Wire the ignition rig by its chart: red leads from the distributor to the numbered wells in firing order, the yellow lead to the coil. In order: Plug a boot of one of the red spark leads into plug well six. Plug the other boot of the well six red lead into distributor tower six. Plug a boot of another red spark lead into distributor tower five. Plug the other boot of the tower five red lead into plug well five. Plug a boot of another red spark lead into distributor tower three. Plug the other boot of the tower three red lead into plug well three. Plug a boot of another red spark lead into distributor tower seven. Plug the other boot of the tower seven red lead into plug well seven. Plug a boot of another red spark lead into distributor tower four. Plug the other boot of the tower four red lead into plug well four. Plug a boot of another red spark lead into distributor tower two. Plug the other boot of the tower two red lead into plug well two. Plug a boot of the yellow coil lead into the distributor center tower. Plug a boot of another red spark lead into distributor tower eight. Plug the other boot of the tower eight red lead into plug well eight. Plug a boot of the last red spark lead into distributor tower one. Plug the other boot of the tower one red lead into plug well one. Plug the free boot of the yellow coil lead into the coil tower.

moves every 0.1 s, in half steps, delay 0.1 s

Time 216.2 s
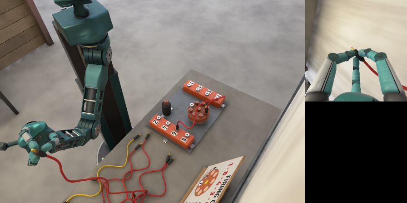C550 R421625321550445433550581471012t500488653i514508652m488507651e412719398

hold
hold
hold
hold
hold
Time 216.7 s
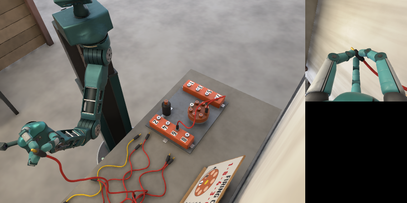C550 R421625321550445433550581471012t500488653i514508652m488507651e412719398

hold
hold
hold
hold
hold
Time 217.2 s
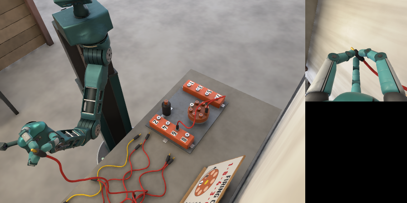C550 R421625321550445433550581471012t500488653i514508652m488507651e412719398

hold
hold
hold
hold
hold
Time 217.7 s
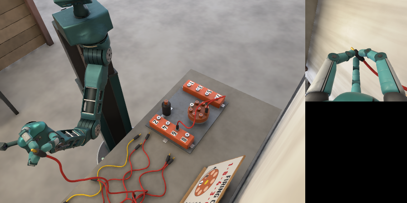C550 R421625321550445433550581471012t500488653i514508652m488507651e412719398

hold
hold
hold
hold
hold
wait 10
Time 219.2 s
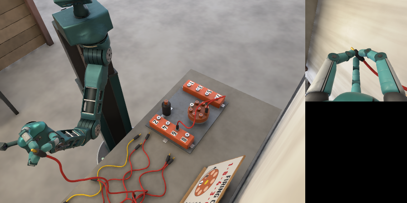C550 R421625321550445433550581471012t500488653i514508652m488507651e412719398

hold
hold
hold
hold
hold
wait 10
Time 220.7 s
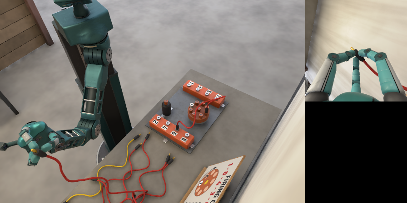C550 R421625321550445433550581471012t500488653i514508652m488507651e412719398

hold
R512498502498496500500
R526498503496490501500
R540498503494484501500
R548498505493480503500
R557498509493476505500
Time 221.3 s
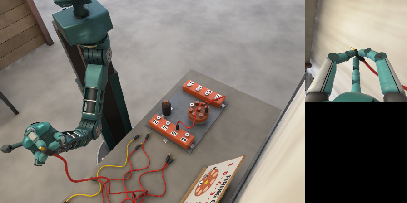C550 R427625322555443439552581472012t500488653i514508652m488507651e413719398

R561496511491472504500
R566496515489468506500
R568498517489466506500
R566500518491464506500
R563498522490462508500
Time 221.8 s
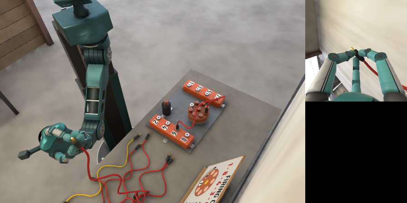C550 R444624326572442462555581480012t500488653i514508652m488507651e418716394

R559498523490460508500
R554498526490460510500
R551498532492462513500
R546498535492462513500
R542498538492460513500
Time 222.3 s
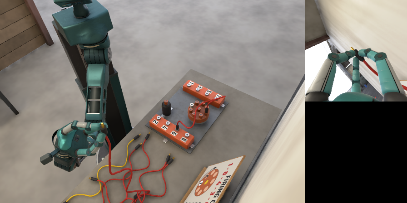C550 R459624334585447495553585492012t500488653i514508652m488507651e423709389

R539498544493460515500
R536500549495462517500
R533504553495464517500
R532508557495466517500
R534510559495466517500
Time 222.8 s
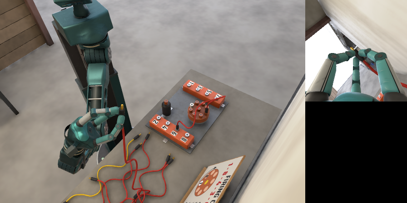C550 R469625347587459528541591504012t500488653i514508652m488507651e426703386

R535512564495468515500
R535514565495470515500
R532516569497472516500
R529516571497474516500
R524518576497478516500
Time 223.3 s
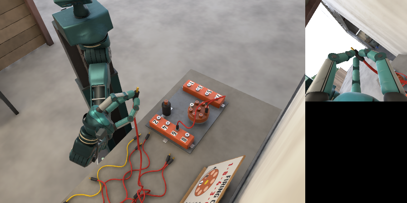C550 R477629365581473553525596510012t500488653i514508652m488507651e432704386

R520518577497480514500
R512520576498484510500
R507518572499488508500
R500518565
R496516556500496502500
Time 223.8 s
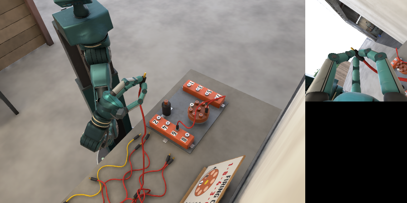C550 R481634385574482564514598512012t500488653i514508652m488507651e436712391

R495514546
R497510536
R498506524
R497504516
R499502508
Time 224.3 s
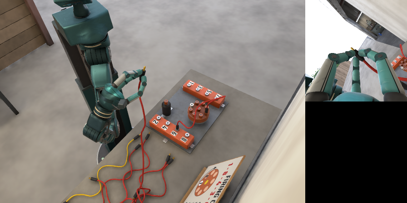C550 R480637395574482565513598512012t500488653i514508652m488507651e435719397

hold
hold
hold
hold
hold
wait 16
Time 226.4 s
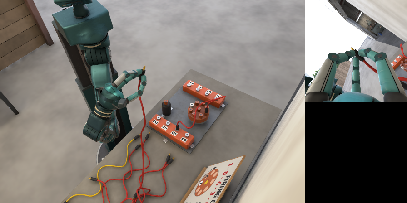C550 R480637396574482565513598512012t500488653i514508652m488507651e435719397

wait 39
R500498500
R500490500e500492500
R500476500e500478500
R500462502e500464500
R500452502e500454498
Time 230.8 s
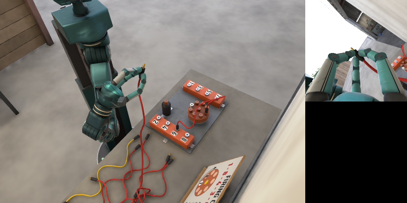C550 R480634396574482565513598512012t500488653i514508652m488507651e435717397

R500446500e501450496
R500450500e500454498
R500456500e500458500
R502458500e500460502
R502456500e500458500
